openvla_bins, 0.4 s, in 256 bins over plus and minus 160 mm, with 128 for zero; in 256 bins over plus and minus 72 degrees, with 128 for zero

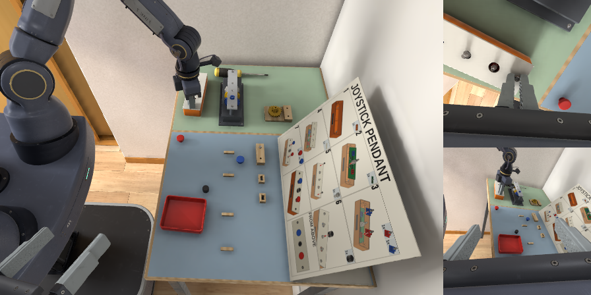R -214 132 395, 35 -54 77, 90 -5 -44, 110. L -99 -145 918, -2 57 82, 29 79 -54, 7. Base. Camera 1524, 1 -57 -82

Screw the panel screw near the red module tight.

128 128 128 128 128 128 255 128 128 128 127 176 196 1 128 128 128
